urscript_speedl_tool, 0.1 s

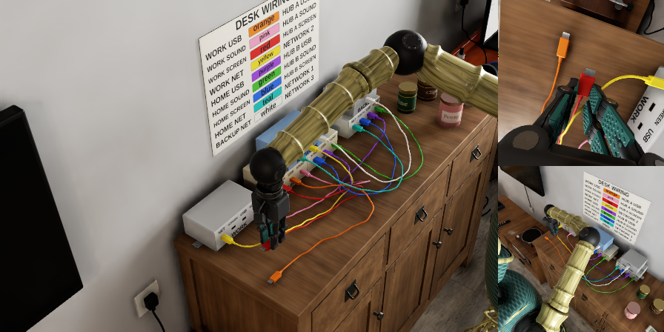R -10 1140 1156, 1 100 0, -77 1 64, 19. Camera 1211, -4 62 79, 100 6 0

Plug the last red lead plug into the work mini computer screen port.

speedl(in_tool([0.010, 0.032, -0.022, 0.05, -0.16, 1.37]), a=5)
rq_move(255)
